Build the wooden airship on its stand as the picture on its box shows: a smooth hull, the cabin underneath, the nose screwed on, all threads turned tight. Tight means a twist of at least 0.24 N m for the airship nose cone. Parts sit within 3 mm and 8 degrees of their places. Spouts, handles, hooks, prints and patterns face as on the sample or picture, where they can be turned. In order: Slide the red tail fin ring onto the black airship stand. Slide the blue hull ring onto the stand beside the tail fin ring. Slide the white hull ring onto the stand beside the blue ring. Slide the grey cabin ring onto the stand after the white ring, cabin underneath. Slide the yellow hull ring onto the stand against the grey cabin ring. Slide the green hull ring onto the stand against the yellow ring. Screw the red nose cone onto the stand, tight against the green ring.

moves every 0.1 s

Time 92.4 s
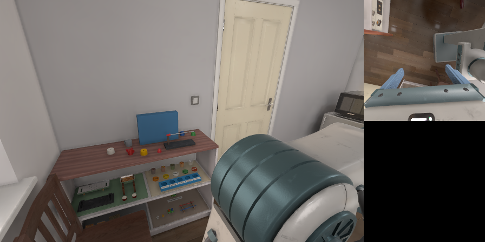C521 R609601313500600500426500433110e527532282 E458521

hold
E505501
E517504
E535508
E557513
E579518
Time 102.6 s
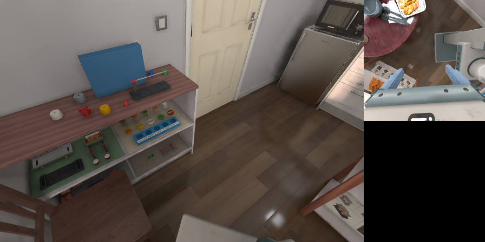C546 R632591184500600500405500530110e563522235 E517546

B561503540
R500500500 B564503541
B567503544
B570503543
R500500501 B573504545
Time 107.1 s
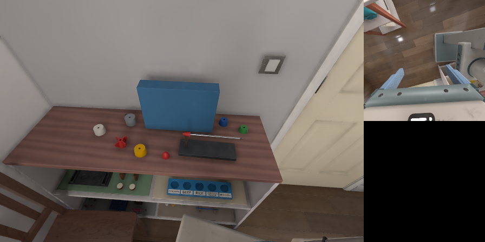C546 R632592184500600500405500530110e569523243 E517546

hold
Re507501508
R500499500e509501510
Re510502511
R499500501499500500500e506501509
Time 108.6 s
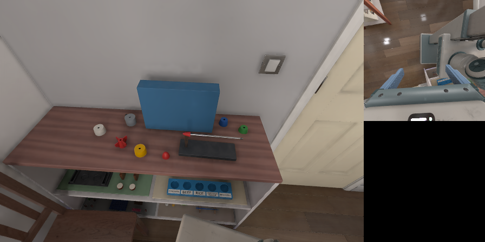C546 R612604221482598493403483518110e538523235 E517546

R486513552498494508500
R485513552499494507500
R485513552499493505500
R484513551498493504500
R483512551498494502500
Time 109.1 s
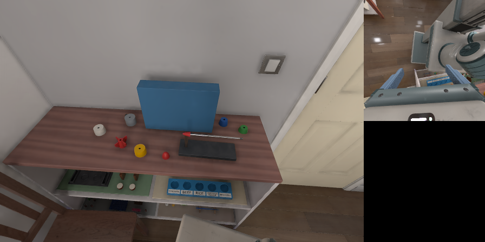C546 R603610248474595485404475507110e539523235 E517546

R482512550498494501500
R479511549499493500500
R476511548499493499500
R474511547499492497500
R472511546498492496500
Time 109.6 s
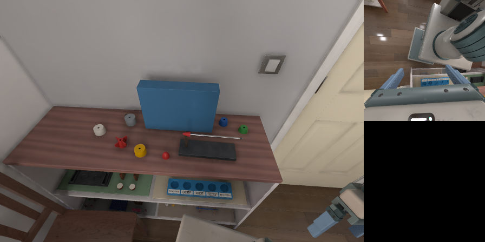C546 R591616273480595477403478495110e541522236 E517546

R469511544499492495500
R466511542499492495500
R463511539500492495500
R462511537501492495500
R459510535501492494500
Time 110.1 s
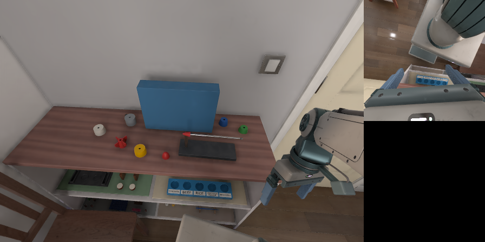C546 R572622293494596473403489480110e543522239 E517546

R456510532502492494500
R454510530503492495500
R453510527504492496500
R451510524505492497500
R449510521507492498500
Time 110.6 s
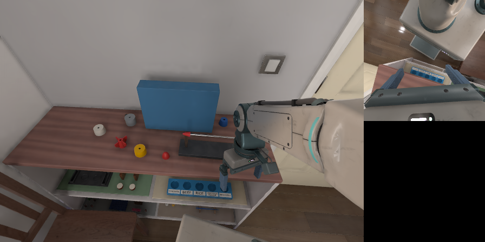C546 R548627306508597479406500466110e546521246 E517546

R447510518509493499500
R446510515510493501500
R445511513512493502500
R445510510514493504500
R445510508516493505500
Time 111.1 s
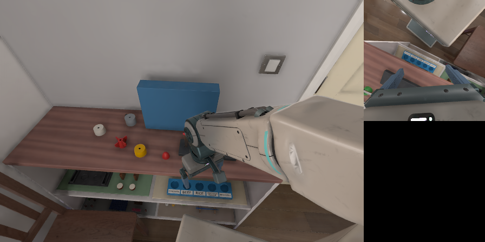C546 R520633312508600501411508454110e545521249 E517546

R448509506517494506500
R452509505517495507500
R457508504518495508500
R461507504518496508500
R465506503517497507500
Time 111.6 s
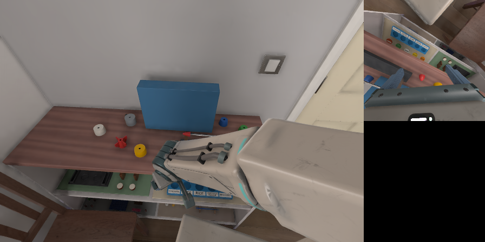C546 R497637314496595532415514450110e544521250 E517546

R471505503514497506500
R477504502511498506500
R479504502510498505500
R476505506510498504500e507505551
R471506510510499504500e503510566
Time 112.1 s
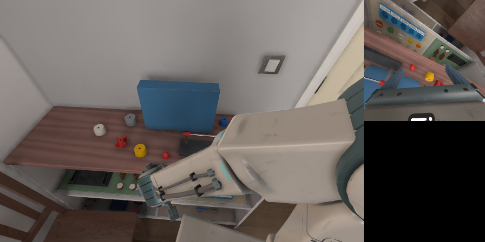C546 R484640316487585550416517449110e544522264 E517546

R475505512508500504500e497511553
R483504508e494509532
R493502504502500501500
R498500502
hold
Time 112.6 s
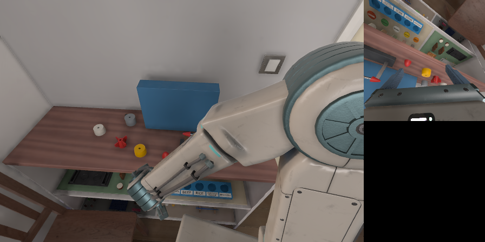C546 R477641319485582555415518450110e543526280 E517546

hold
hold
hold
R496500506500499501500
R490500514500498502500
R481501525501495505500
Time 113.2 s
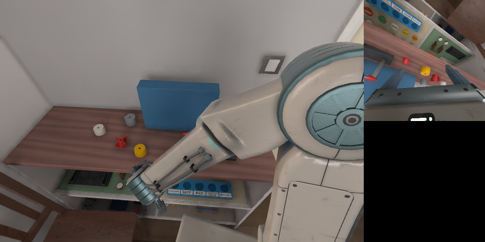C546 R475641323482582555416516448110e543527282 E517546

R472501534502491508497
R467502541502489509500
R465503543502488508497
R465502543502487507500
R465499543501487507497
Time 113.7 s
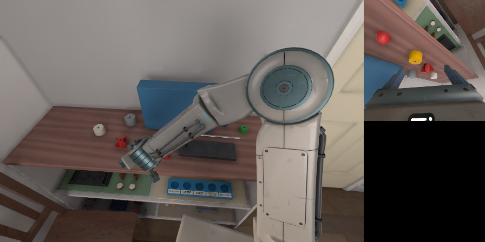C546 R457642344460576551427507432101e544536302 E517546

R466497543501487507500
R467495541501488506497
R471495536501490505500
R476497529501493505497
R484501519501495503500
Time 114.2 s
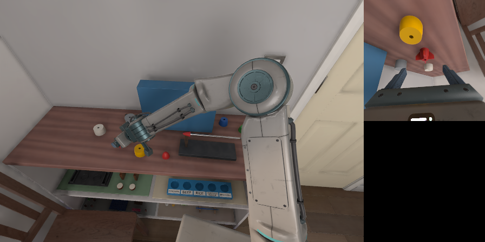C546 R442641363445571543440501420095e542547315 E517546

R490504510500497502497
R495502504500499501500
R499500502500500500497
hold
R500500499500500500497
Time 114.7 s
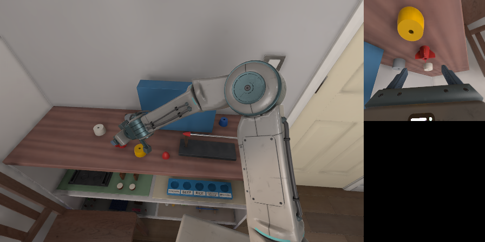C546 R440642364443571542441501419086e541549318 E517546

hold
hold
R499502500
R498505501
R495510502
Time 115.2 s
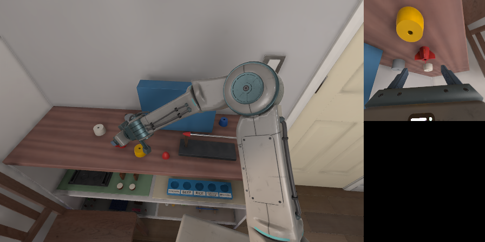C546 R439644365443571542441501419086e541550319 E517546

R493515503500501501500
R491518503
R492519505
R492518504
R494517504500500500497
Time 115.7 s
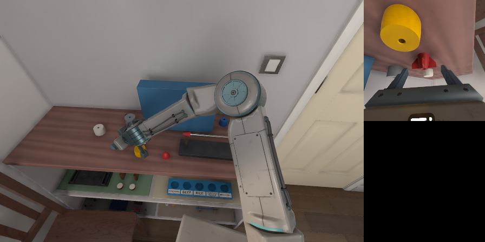C546 R435653367443571542441500420086e539560326 E517546

R495513504500500500496
R496510503
R497507501500500500497
R499504501
R500501501500500500497
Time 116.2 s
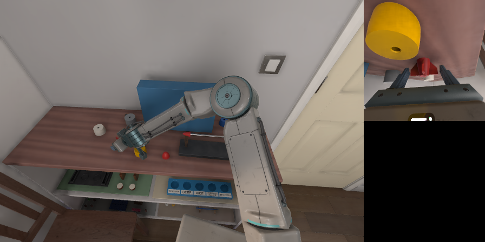C546 R433657368443571542441500420076e537565330 E517546

hold
R500500500500500500497
hold
R500500500500500500497
hold
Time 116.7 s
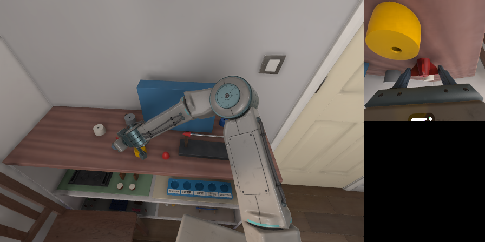C546 R433658368443571542441500420070e537565330 E517546

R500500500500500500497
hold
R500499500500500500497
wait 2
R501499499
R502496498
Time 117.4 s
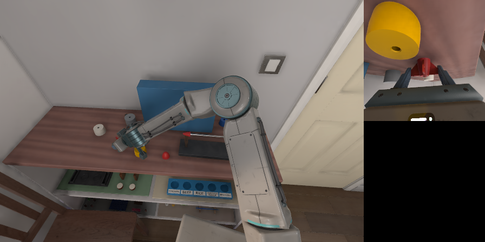C546 R433657368443571542441500420067e537565330 E517546

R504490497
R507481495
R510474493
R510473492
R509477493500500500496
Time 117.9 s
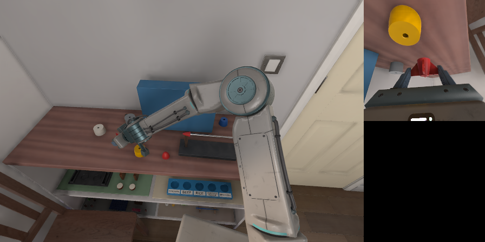C546 R437646365443571542441500420068e540555323 E517546

R505487496500500500508
hold
hold
hold
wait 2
R504495501501501499500e497491492
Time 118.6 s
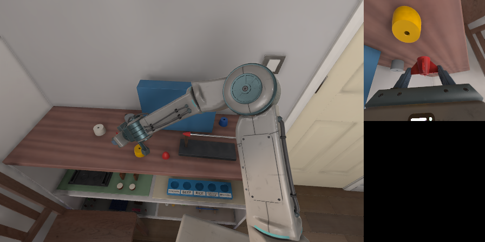C546 R438644364443571542440500420067e541552321 E517546

R509490501503502496500e495484484
R517486500505504492500
R526486501507506488500
R532485501508508486500
R536485500508508484500
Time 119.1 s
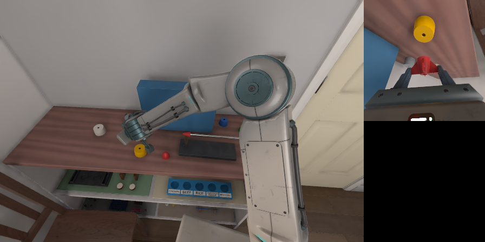C546 R449638365458573554435518426067e539542309 E517546

R541485500507508483500
R545485498506509483500
R548485497505509484500
R550485496504509483500
R554486495503509483500
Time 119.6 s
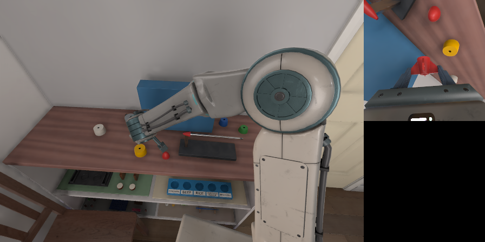C546 R470630364487575565434542438067e540532294 E517546

R556486494502509483500
R557486494502509482500
R558488493501509482500
R559489492500509483500
R560490492499509483500
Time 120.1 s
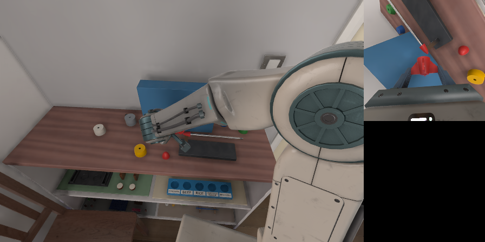C546 R502623360523571567443566451067e543526280 E517546

R560491492499509483500
R559493492498509482500
R560495492498509483500
R560498492498508483500
R559501492497507483500
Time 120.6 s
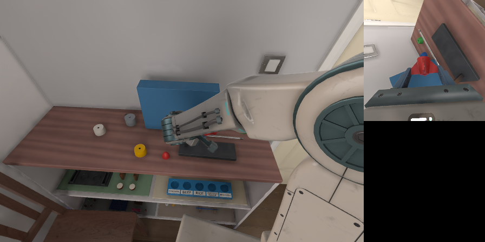C546 R534619356554560559458580456067e546524274 E517546

R558503493496506484500
R556508494497505484500e510504515
R555513496497504484500e511507524
R551520499497502485500e511510533
R545525502497500486500
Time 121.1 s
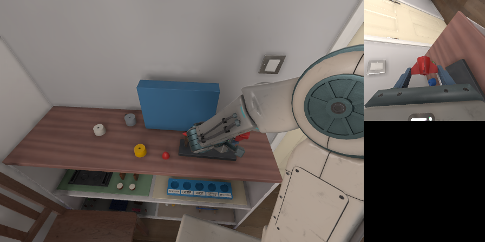C546 R563625354573545551479586454067e550527283 E517546

R533529505498498488500
R519529507498496490500
R505521506499496494500
R497511504500498497500
R496504502
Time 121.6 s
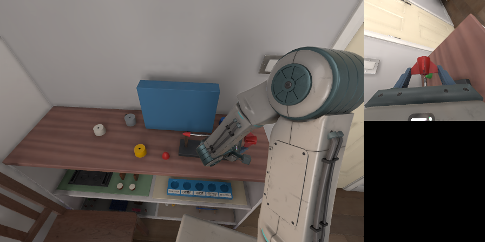C546 R572637357577535553495587451067e553536302 E517546

hold
hold
hold
hold
R500501501500499500500
R500501503
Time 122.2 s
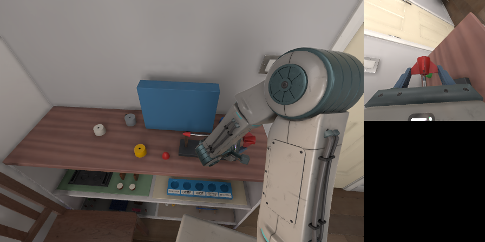C546 R572637357577535554495587451067e553536303 E517546

R498500502
R496500501
R494499501
R494500501
R496500500
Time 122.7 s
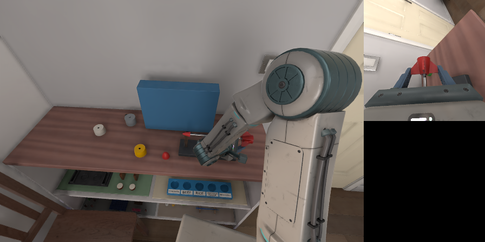C546 R570637358577535554495587451067e552537303 E517546

hold
hold
R498499501
R496499501500501500500
R495499501
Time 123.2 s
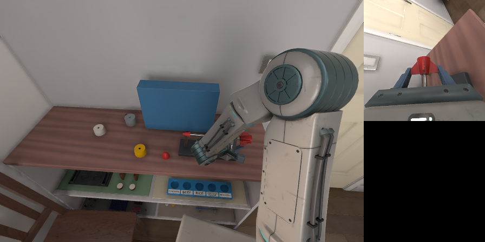C546 R568637358577535554495587451067e551537304 E517546

R495500501
R496500501
R496500501
R496499501
R496499500
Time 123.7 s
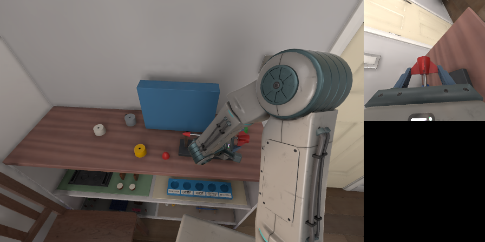C546 R566637358577535553495587451067e550537304 E517546

hold
R499500500
hold
hold
R497500500
R494500500
